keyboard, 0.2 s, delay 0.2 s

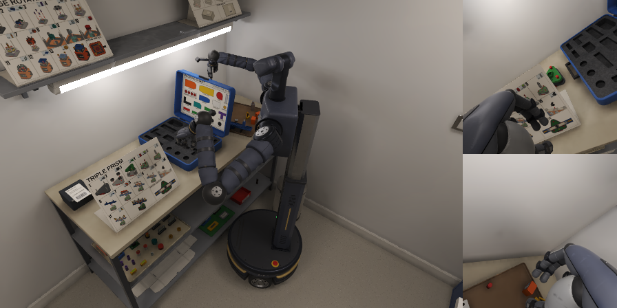R -124 889 1916, 1 100 5, -15 -5 99, 30, tips 14 25 125, 24 69 126, 7 69 125, -10 41 66, -21 39 60. L -185 865 1095, 0 100 0, 87 0 -49, 21, tips 15 -29 125, 24 -65 125, 7 -65 125, -10 -41 66, -21 -39 60. Base. Camera 1192, 1 64 77, 100 -2 0

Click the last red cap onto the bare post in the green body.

R> a8 f22 w14 k3 e4 j1 x1
